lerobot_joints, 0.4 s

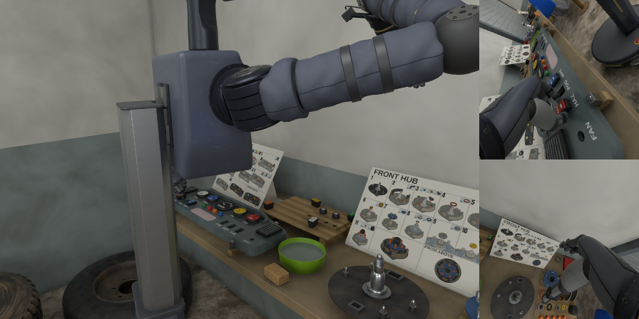R joints 109 47 -74 115 80 -97 66, 490 -165 1439, 0 0 -100, 100 0 0, 96, tips 15 -12 123, 21 106 124, 4 106 125, -13 107 122, -28 104 102. L joints -39 49 37 43 112 -88 -163, 118 648 927, 38 6 -92, -24 97 -4, 10, tips 15 -29 123, 15 -63 125, 7 -45 63, -10 -43 56, -22 -42 51. Torso joints 933. Base. Camera -215 -793 1492, 39 88 -27, 91 -41 -3
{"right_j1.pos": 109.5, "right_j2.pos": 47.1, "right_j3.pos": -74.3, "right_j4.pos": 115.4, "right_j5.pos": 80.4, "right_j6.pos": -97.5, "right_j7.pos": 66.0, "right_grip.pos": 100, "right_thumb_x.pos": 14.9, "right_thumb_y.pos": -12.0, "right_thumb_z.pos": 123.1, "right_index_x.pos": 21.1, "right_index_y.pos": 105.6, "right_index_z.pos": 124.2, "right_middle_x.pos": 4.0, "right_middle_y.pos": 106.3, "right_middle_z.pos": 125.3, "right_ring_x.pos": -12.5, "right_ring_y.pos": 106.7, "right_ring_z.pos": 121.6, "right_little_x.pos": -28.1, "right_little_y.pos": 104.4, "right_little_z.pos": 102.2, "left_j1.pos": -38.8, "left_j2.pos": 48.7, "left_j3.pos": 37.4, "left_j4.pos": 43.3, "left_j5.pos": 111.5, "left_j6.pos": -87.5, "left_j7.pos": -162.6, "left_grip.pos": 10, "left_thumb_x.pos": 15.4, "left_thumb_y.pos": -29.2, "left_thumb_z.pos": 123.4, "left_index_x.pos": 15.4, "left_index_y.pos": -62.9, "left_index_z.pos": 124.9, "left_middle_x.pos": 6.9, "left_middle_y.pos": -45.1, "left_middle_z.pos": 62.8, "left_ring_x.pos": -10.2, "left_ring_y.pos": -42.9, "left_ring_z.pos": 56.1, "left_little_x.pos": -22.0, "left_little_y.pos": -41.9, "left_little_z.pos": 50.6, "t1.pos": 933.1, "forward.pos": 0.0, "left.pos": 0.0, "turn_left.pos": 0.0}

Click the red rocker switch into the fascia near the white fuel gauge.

{"right_j1.pos": 109.5, "right_j2.pos": 47.0, "right_j3.pos": -74.3, "right_j4.pos": 115.3, "right_j5.pos": 80.4, "right_j6.pos": -97.5, "right_j7.pos": 66.1, "right_grip.pos": 100, "right_thumb_x.pos": 14.9, "right_thumb_y.pos": -12.0, "right_thumb_z.pos": 123.1, "right_index_x.pos": 21.1, "right_index_y.pos": 105.6, "right_index_z.pos": 124.3, "right_middle_x.pos": 3.9, "right_middle_y.pos": 106.3, "right_middle_z.pos": 125.3, "right_ring_x.pos": -12.6, "right_ring_y.pos": 106.7, "right_ring_z.pos": 121.6, "right_little_x.pos": -28.2, "right_little_y.pos": 104.3, "right_little_z.pos": 102.2, "left_j1.pos": -37.7, "left_j2.pos": 48.9, "left_j3.pos": 36.7, "left_j4.pos": 41.9, "left_j5.pos": 111.2, "left_j6.pos": -87.6, "left_j7.pos": -163.3, "left_grip.pos": 0, "left_thumb_x.pos": 17.1, "left_thumb_y.pos": -43.0, "left_thumb_z.pos": 119.5, "left_index_x.pos": 17.5, "left_index_y.pos": -49.5, "left_index_z.pos": 120.6, "left_middle_x.pos": 6.9, "left_middle_y.pos": -45.3, "left_middle_z.pos": 63.0, "left_ring_x.pos": -10.6, "left_ring_y.pos": -42.4, "left_ring_z.pos": 55.9, "left_little_x.pos": -21.6, "left_little_y.pos": -41.9, "left_little_z.pos": 50.5, "t1.pos": 933.1, "forward.pos": 0.0, "left.pos": 0.0, "turn_left.pos": 0.0}
